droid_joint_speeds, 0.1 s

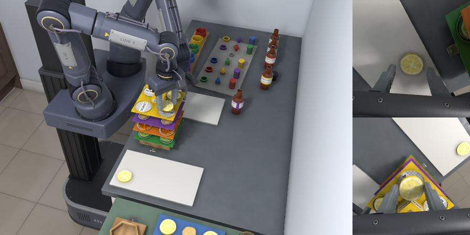R joints -37 6 -28 108 -18 71 55, 372 -215 1066, -1 0 -100, -63 -78 1, 46. L joints -43 40 -8 113 -17 41 15, 350 -9 901, 0 0 -100, -58 -81 0, 57. Torso joints 517. Camera 643 -1069 1876, -19 69 -70, 96 28 2

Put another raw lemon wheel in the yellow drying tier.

[0.06, 0.10, -0.02, 0.09, 0.03, -0.20, -0.03, 0.60, 0.02, 0.23, -0.03, 0.02, -0.03, -0.25, 0.04, 0.48, -0.001]
